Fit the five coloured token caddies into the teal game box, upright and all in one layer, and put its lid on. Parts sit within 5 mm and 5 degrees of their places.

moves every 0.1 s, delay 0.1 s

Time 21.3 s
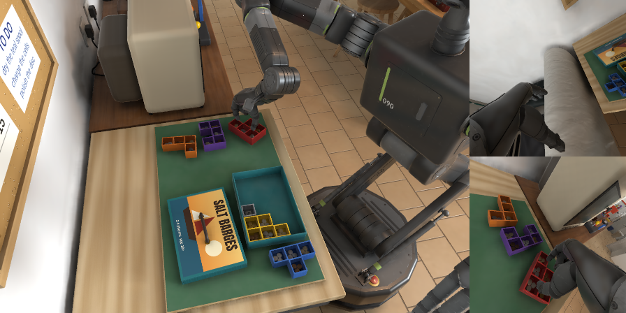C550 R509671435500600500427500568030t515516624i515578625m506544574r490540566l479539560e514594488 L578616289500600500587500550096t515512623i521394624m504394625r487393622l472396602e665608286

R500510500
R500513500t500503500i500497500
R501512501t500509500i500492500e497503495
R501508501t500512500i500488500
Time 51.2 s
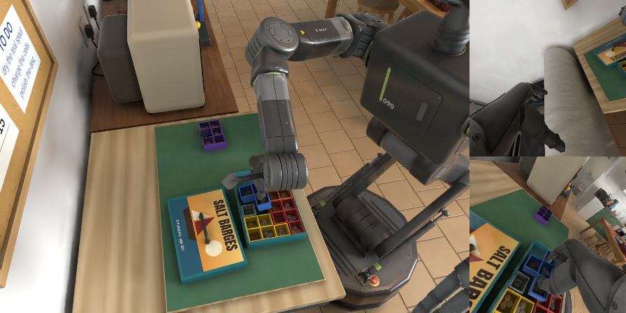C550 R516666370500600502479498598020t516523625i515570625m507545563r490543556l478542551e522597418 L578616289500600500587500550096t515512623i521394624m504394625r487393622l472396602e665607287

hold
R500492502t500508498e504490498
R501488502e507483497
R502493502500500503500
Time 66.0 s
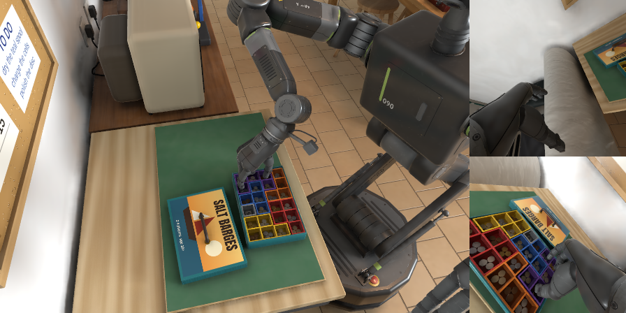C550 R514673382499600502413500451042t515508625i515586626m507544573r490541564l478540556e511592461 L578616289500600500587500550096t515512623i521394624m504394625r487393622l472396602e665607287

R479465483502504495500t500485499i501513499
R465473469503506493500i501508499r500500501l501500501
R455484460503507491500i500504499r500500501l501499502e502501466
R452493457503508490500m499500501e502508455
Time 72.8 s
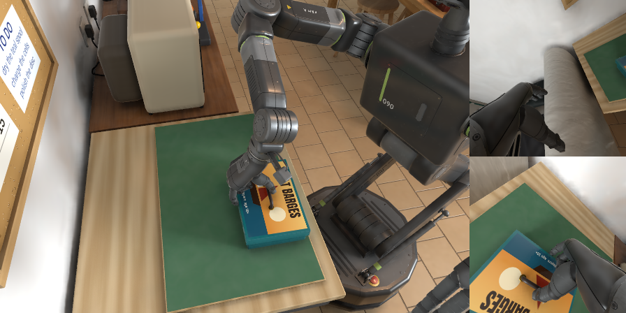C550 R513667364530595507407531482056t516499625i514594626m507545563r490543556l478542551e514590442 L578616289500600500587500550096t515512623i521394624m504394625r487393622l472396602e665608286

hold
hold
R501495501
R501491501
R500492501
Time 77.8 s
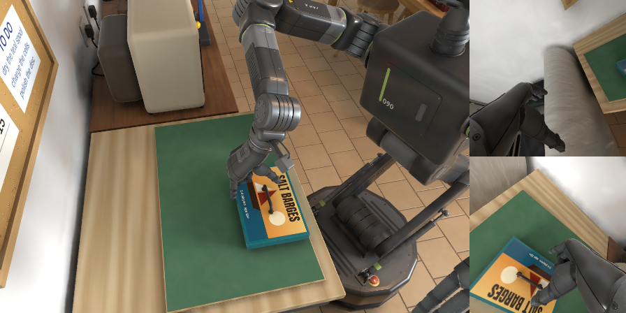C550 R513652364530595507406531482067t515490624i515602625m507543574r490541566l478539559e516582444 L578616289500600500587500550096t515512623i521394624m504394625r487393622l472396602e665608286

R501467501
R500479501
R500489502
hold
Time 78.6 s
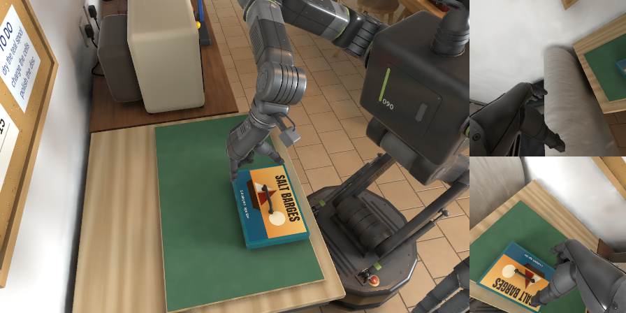C550 R513640364530595507407531482067t515490624i515602625m507543574r490541566l478539559e518578445 L578616289500600500587500550096t515512623i521394624m504394625r487393622l472396602e665608286

hold
hold
hold
hold
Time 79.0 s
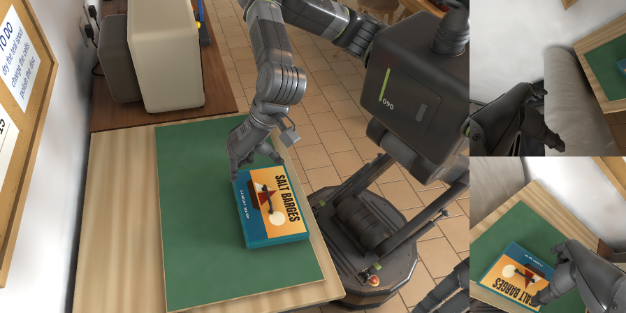C550 R513640364530595507407531482067t515490624i515602625m507543574r490541566l478539559e518578445 L578616289500600500587500550096t515512623i521394624m504394625r487393622l472396602e665608286

hold
hold
hold
hold
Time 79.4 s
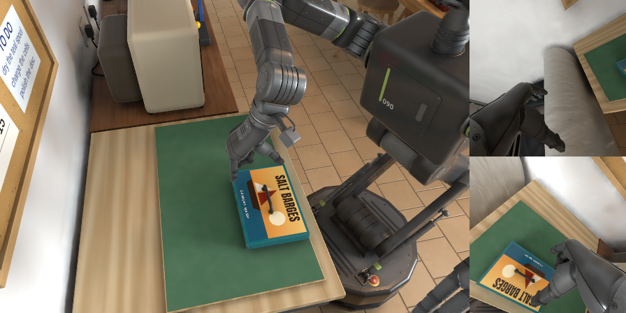C550 R513641364530595507407531482067t515490624i515602625m507543574r490541566l478539559e518578445 L578616289500600500587500550096t515512623i521394624m504394625r487393622l472396602e665608286

done
